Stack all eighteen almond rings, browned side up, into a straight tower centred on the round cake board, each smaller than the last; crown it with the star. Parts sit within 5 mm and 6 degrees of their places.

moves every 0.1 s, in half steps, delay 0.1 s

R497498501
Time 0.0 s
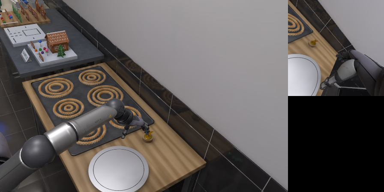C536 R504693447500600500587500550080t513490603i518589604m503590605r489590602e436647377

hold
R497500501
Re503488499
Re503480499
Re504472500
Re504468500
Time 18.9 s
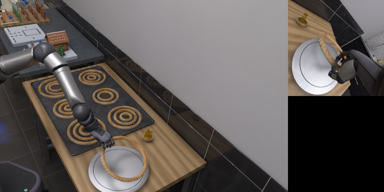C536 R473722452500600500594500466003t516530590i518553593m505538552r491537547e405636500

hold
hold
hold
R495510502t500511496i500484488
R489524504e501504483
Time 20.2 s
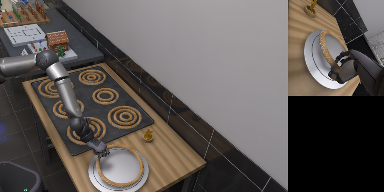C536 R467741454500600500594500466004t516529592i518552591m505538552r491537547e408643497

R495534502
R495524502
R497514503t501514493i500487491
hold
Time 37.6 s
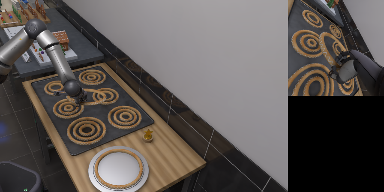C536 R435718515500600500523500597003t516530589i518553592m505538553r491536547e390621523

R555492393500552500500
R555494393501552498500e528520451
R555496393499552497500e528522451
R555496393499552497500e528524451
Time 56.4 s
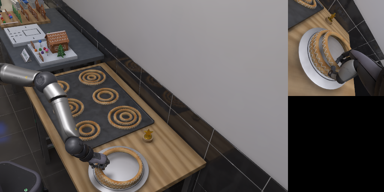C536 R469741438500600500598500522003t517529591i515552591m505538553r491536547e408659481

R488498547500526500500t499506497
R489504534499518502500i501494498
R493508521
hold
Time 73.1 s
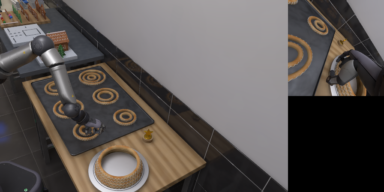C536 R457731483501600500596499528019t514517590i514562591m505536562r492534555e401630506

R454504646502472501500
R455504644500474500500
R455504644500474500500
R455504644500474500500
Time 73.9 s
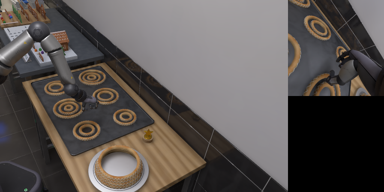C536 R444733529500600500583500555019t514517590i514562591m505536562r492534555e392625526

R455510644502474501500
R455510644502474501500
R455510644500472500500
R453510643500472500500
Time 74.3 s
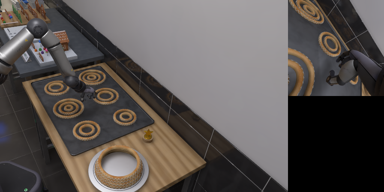C536 R437735552500600500575500567019t514517590i514562591m505536562r492534555e386626536

R453510643500474500500
R455510644502474501500
R455512644502474501500
R455512644500474500500
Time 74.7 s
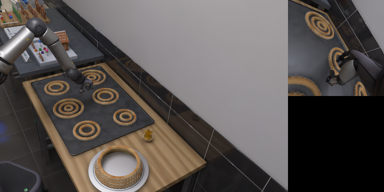C536 R430737575500600499564501577019t514517590i514562591m505536562r492534555e382629544

R456512642500474500500
R457516639501474498500
R461526621503476499500
R469538598503480499500
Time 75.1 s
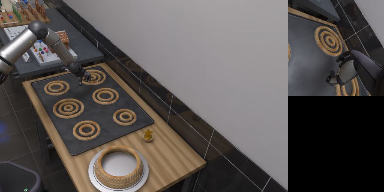C536 R423739598500600499552501585019t514517590i514562591m505536562r492534555e382635548

R479542565
R488540536
R493526516
R495514506500498500500
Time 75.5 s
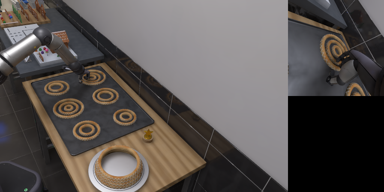C536 R420746611500600500545500590019t514517590i514562591m505536562r492534555e384644552

hold
hold
hold
hold
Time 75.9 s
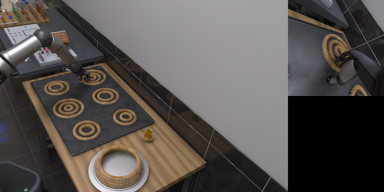C536 R419748612500600499544501590019t514517590i514562591m505536562r492534555e385646552

hold
hold
R497498497
R498498495
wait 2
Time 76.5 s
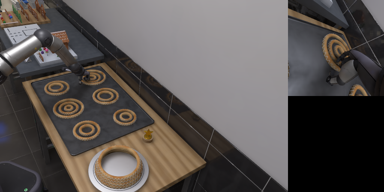C536 R419748611500600499544501590019t514517590i514562591m505536562r492534555e385645552

hold
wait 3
R497508501502500501500
R498518504
R499518506
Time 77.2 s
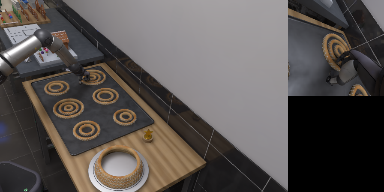C536 R419749611500600500544500590019t514517590i514562591m505536562r492534555e385646552

R502512510
R508506526
R516500538
R518496534
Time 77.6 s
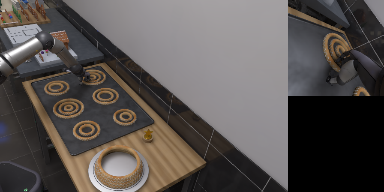C536 R420751614499600500544500590019t514517590i514561591m505536562r492534555e386649553

R511492518i500501501
R494494489
R480496467e449466536
R481508465
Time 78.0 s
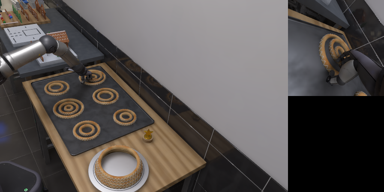C536 R421751616499600500544500590019t514517590i514562592m505536562r492534555e390652550

R489518475
R497520488
hold
hold
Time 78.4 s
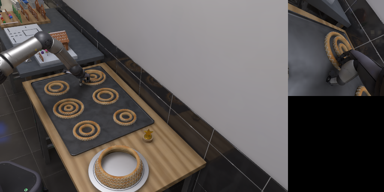C536 R419753612499600500544500590019t514517590i514562592m505536562r492534555e383650555

Ri500499500
hold
R498500499
Rt500504500
Rt501505500i499500500
Ri499500500
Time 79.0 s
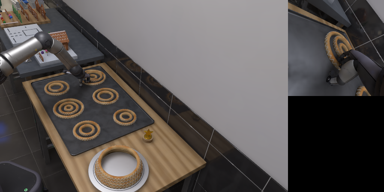C536 R419753612499600500544500590018t514518590i514562591m505536562r492534555e383651555

Rt500502500i500501500
Rt500501500i500500501
Rt500501500i500500501
Rt499498500i500499500
Rt500502499i501495499m500500499r500500499
Rt500507497i501490497m500500497r500500497
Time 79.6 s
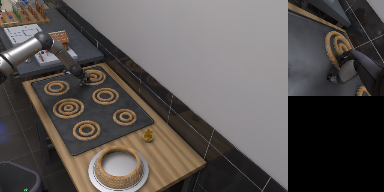C536 R419753612499600500544500590014t514522590i514562591m505536562r492534555e383651555

Rt501510496i502488496
Rm500500497r500500498
Rt501508498i501493498m500500497r500500498
R498494499i501493498r500500498
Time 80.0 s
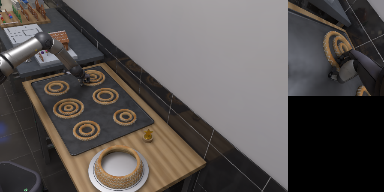C536 R420754612499600500544500590004t515528588i515553589m505536558r492534552e383651555

R498486499t501509497i501492497m500500497r500500498
R498472499t501509496i502490496r500500498
R498446499t501510495i502489495m500500498r500500498
R498422499501502498500i502488495m500501498r500501498
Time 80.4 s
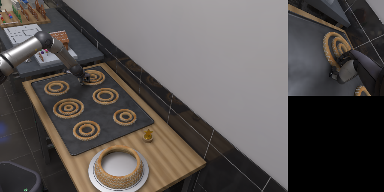C536 R420751612499600500544500590003t515530589i515553591m505536555r492534550e384649555

R499394493501504498500t501510495i502488494r500501498
R501378483500508500500i503487493
R512388448500512500500
R524412412500516500500i502487492r500501499
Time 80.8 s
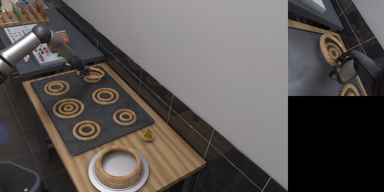C536 R420736611500600500546500589002t514530589i516553592m505537553r492535548e385638548

R535440382500518500500
R539456369500520500500
R543464361500522500500e482444457
R544468359500522500500e486452452
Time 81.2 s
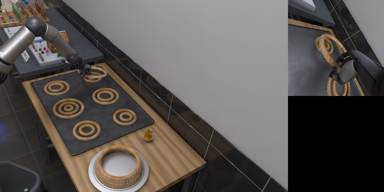C536 R426726593500600500555500584003t513530589i515553592m505537553r492536547e384625539

R544468359500522500500e495458443
R542470359500522500500e505462430
R542472359500522500500
R542472359500522500500t504510496m500500499r500501500
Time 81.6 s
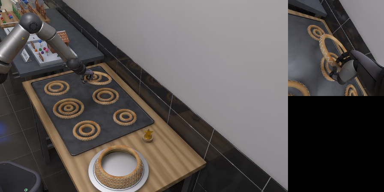C536 R433721571500600501564500576003t513530589i515553592m505537553r492536547e382618530

R542474359500522500500
R542476359500522500500e505480430
R542480359500522500500e495488467
R544480359498522499500e490494507
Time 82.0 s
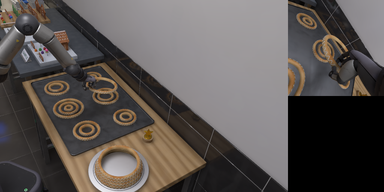C536 R441717548500600501573499568003t515530589i515553592m505537552r492537547e385614516

R543480361498522499500e495506531
R544482359498520499500e504516539
R544484359500520500500e519522517
R544484358500522500500
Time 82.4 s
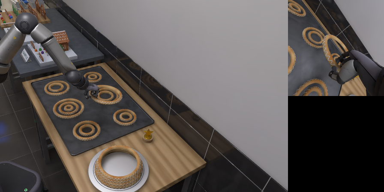C536 R448715526500600501581500559003t515530589i515553592m505537552r492537547e384614518

R544486358500522500500
R543490357498522499500
R543494357498522499500e546536470
R544496358498522499500e549542469
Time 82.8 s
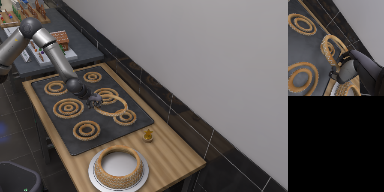C536 R455713503500600501587500549003t515530589i515553592m505537552r492537547e389617515

R544496358498522499500t501510496i503487491
R544498359499522497500
R543498357501520498500
R543500357501520498500
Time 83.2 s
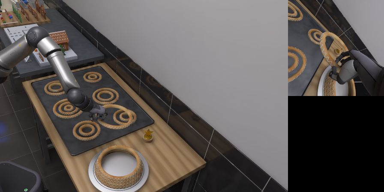C536 R463713481500600501592500538003t514530590i517552592m505537552r492537547e396624509

R544500358500522500500
R544502359498522499500
R543504361498522499500e537584431
R539510370498520499500e532590429
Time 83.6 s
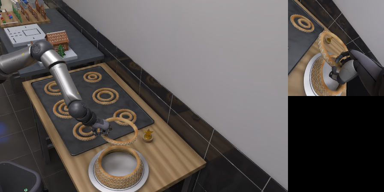C536 R470713458500600501596500527003t514530590i517552592m505537552r492537547e403634498

R519536403498518499500
R498562442499514497500
R482578472
R476578489
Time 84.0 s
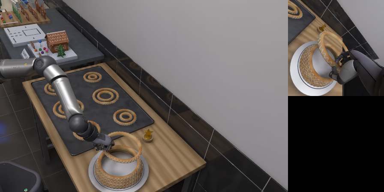C536 R473720442500600500598500518003t514530590i517552592m505537552r492537547e407646489

R480570495
R487560501
R493546501
R495530502
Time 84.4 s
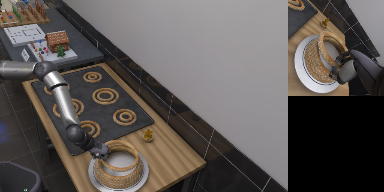C536 R471731441500600500599500517003t514530590i517552592m505537552r492537547e408650486

R497518503t504510496
R497506501
hold
hold
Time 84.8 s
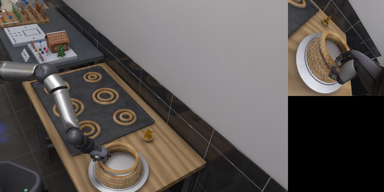C536 R470734441500600500599499517003t516529590i517552591m505537552r492537547e408652485

hold
hold
R498498504
R498498505
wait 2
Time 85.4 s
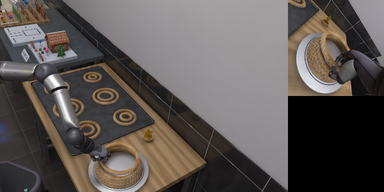C536 R470734442500600500599500517003t516529590i517552591m505537552r492537547e408652485

hold
hold
R499500493500496500500
R499502487500490500500
R500506480500486500500
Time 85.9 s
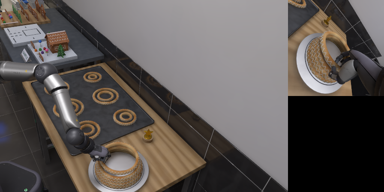C536 R470734441500600500598500518003t516529590i517552591m505537552r492537547e408652485

R501506478500484500500
R500506485
hold
hold
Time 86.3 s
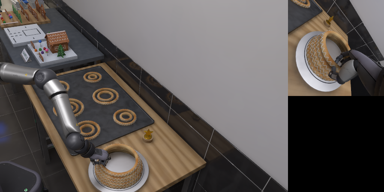C536 R471736438500600500597500525003t516529590i517552591m505537552r492537547e408657481

hold
hold
R497502501t502508496i500490494
Rt501503499i500497498
R499498502t500499500i500501500
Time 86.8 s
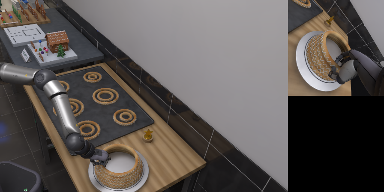C536 R471736438500600500597500526003t516529590i517552591m505537552r492537547e408658481

R499490502t500498500i501502500
R499476502t500496500i501504500
R497468501t499495500i500503500m500500501
R497470503i499502500m500499505r500499504
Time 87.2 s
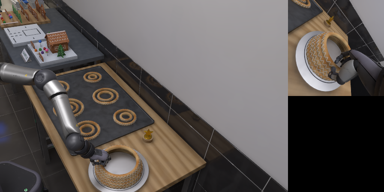C536 R471735438500600501597500526006t516527591i517554591m505537552r492537547e408658481

Rt499497500i498501500
Rm500500505r500499504
R499496502m500500505r500499504
Ri499501501m500500504r500499504
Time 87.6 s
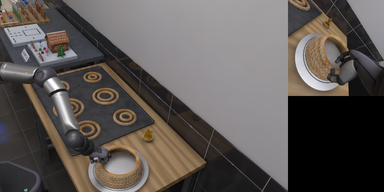C536 R470732438500600501597500526011t515523590i515556591m505536557r492536551e408656482

Rm500500503r500499503
Rr500499502
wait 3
R498500505
R497500507
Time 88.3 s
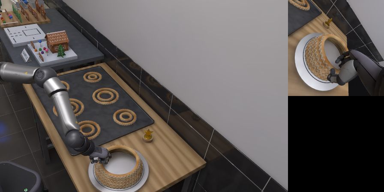C536 R471732438500600500597500526012t515522590i514557592m505537562r492534555e408656482

R497500512500508500500
R497500512500516500500
R495500511500516500500
R495502511500512500500
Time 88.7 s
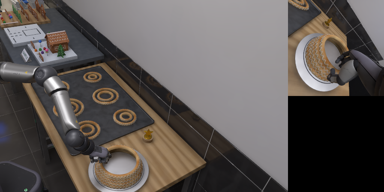C536 R470732439500600500597500522012t515522590i514557592m505537562r492534555e408654483

R496510509
R498520505
R498524504
R499520502
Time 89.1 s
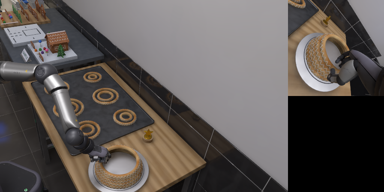C536 R470734440500600501599500517012t515522590i514557592m505537562r492534555e409653485

hold
hold
hold
R497500501
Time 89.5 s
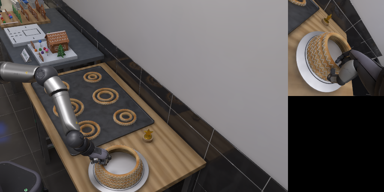C536 R470736440500600501599500517012t515522590i514557592m505537562r492534555e409655484

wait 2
Rt500504500i501495500
Rt500505500
Ri501495500
Ri500495500
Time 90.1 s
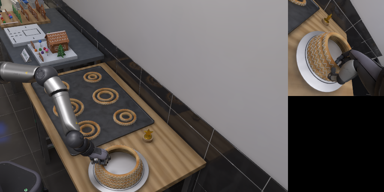C536 R470736440500600501599500517006t515526590i515553592m505537562r492534555e409655484

Ri499500500
Rt500498500i500499499
Rt500500499i501497498
Rt500503498i501494497m500500498r500500498
Rt500506497i501493496m500500497
Ri501494497r500500497
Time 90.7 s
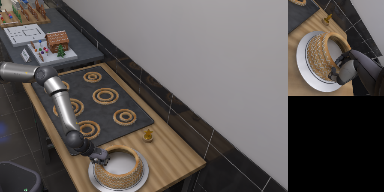C536 R470737440500600501599500517004t515526590i515550591m505537561r492534554e409655484

Rt501507497i501493497m500500497
Rr500500498
Rm500500497r500500498
Rr500500498
hold
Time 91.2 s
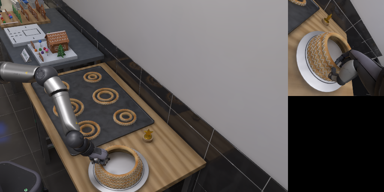C536 R470736440500600501599500517004t515526590i515550591m505537557r492534551e409655484

R498498504m500500498r500500498
R499494508498506499500
R500492515498510499500
R500492520500514500500m500501498r500501499
R499494522500514500500
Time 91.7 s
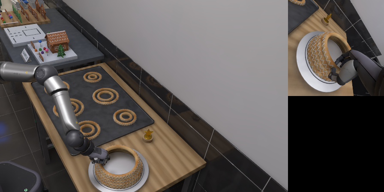C536 R470736441500600500599500515004t515526590i515550591m505537554r492534549e409654485

R499498517
hold
Ri502492496r500501499
hold
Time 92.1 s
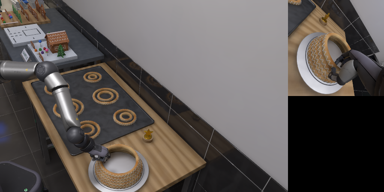C536 R470736443500600500600500509005t515526590i515550592m505538553r492535548e409651487

hold
R498500504t500504498i500496498
Rt499500500i499500500r500499501
R497498501t499499500i499502500
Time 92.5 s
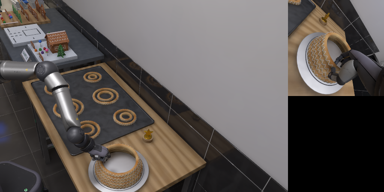C536 R470736443500600500600500509005t515526590i516549592m505538553r492536547e409651487

R497492501t500497500i500504500
R497478501t500496500i500505500
R499468502i499506500m500499503r500500502
R499470502i499504500m500499506r500499505
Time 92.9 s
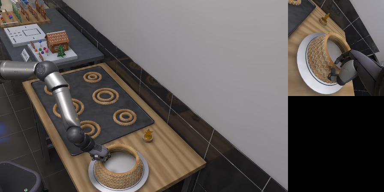C536 R470735444500600500600500509009t515523590i515553592m505538553r492535548e409651487

Rm500499506
Rm500500505r500500504
Rm500500504r500500503
hold
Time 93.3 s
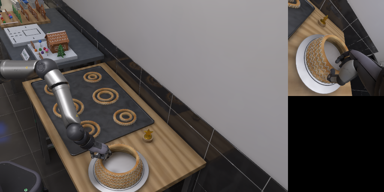C536 R470732444500600500600500509012t515522590i514557592m505536559r492534553e408649489

hold
R495484506t500499500i500501500
R489470515500498500500
R472468538500486500500
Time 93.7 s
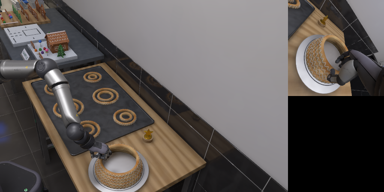C536 R470731444500600500600500509013t515521590i514557592m505536562r492534555e408649489

R452476562500472500500
R439488582500458500500
R432496592500452500500
R431500596500448500500
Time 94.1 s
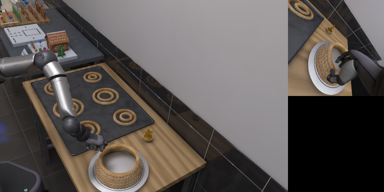C536 R463727453500600500597500524013t514521590i514558592m505536562r492534555e407642494

R429502600500448500500
R429504600500446500500
R427506599501446503500e483466528
R428508597501446503500e482468525
